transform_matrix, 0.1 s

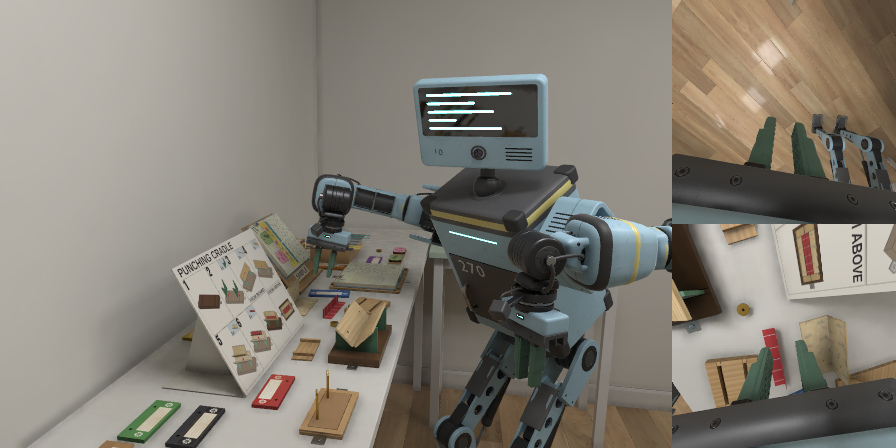R 474 -261 144, 14 -13 -98, 70 -69 19, 28. L 490 451 139, 0 -1 -100, -17 -99 1, 20. Base. Camera 1199 1001 562, -51 -84 -19, -85 52 -1
right matrix: 0.701 0.700 0.138 0.474 0.713 -0.688 -0.132 -0.261 0.002 0.191 -0.982 0.144; gripper: 0.028
left matrix: 0.986 -0.166 -0.004 0.490 -0.166 -0.986 -0.005 0.451 -0.004 0.006 -1.000 0.139; gripper: 0.020
base: 0.000 0.000 0.000

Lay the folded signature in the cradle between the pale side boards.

right matrix: 0.707 0.701 0.090 0.482 0.707 -0.702 -0.089 -0.313 0.001 0.126 -0.992 0.140
left matrix: 0.986 -0.166 -0.004 0.490 -0.166 -0.986 -0.004 0.451 -0.004 0.005 -1.000 0.139
